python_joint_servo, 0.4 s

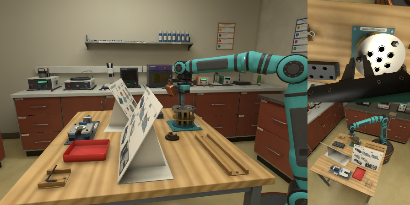R joints 48 8 88 0 84 -64, 511 -508 983, 0 0 -100, -28 96 0, 21. Base. Camera 869 603 1262, -16 -96 -23, -99 16 0
arm.servo_j([0.845, 0.136, 1.541, -0.004, 1.460, -1.125])
arm.gripper.move(0.021)
base.move(0.000, 0.000, 0.000)

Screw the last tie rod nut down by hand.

arm.servo_j([0.846, 0.137, 1.539, -0.003, 1.463, -1.244])
arm.gripper.move(0.000)
